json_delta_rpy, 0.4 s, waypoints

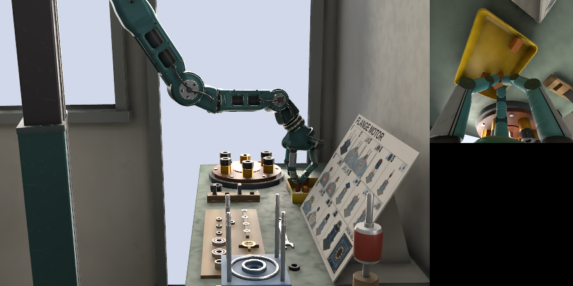R 578 -9 53, -1 0 -100, -97 24 1, 6, tips 0 -13 151, 8 5 150, -11 6 151. Camera -9 -1375 505, 23 95 -23, 97 -24 -2

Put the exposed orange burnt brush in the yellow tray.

{"arm": {"position": {"x": 0.3, "y": 0.0, "z": -7.0}, "rotation": {"roll": 0.0, "pitch": -0.2, "yaw": 0.0}, "grip": 0.06, "thumb": {"thumb_x": 0.0, "thumb_y": -1.2, "thumb_z": 0.0}, "index": {"index_x": 1.1, "index_y": 0.5, "index_z": 0.0}, "middle": {"middle_x": -1.0, "middle_y": 0.0, "middle_z": 0.0}}}
